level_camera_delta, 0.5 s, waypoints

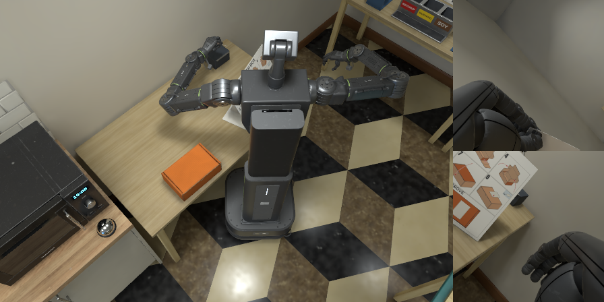R 509 1457 1312, -15 98 10, -81 -18 56, 40, tips 13 13 104, 17 66 105, 3 66 105, -11 66 102, -23 68 92. L -62 1417 1442, 53 56 63, -36 83 -43, 0, tips 14 -37 103, 17 -45 106, 3 -44 103, -10 -42 101, -23 -42 92. Base. Camera 2437, -2 87 48, 100 2 0

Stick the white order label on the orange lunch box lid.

R499498497500500500501t500500500i500500500m500500500r500500500l500500500 L499499497500500500500t499482491i500518492m501503498r500501499l500500500 B430525564
